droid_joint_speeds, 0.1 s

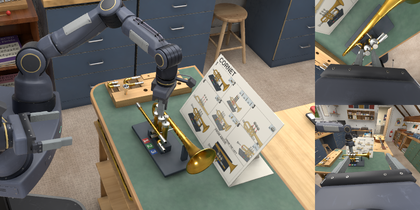R joints 39 -38 -15 137 65 72 59, 292 -263 398, 86 48 -15, 50 -86 13, 110. L joints 10 56 55 73 -59 88 29, 548 83 192, 0 0 -100, -31 -95 0, 23. Torso joints 576. Base. Camera 541 -982 1130, -1 76 -65, 99 7 7

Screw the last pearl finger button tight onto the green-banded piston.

[0.00, 0.00, 0.00, -0.01, 0.00, 0.00, 0.00, 0.00, -0.02, 0.02, 0.00, -0.04, -0.01, 0.02, 0.11, 0.93, -0.002, 0.000, 0.000, 0.00]
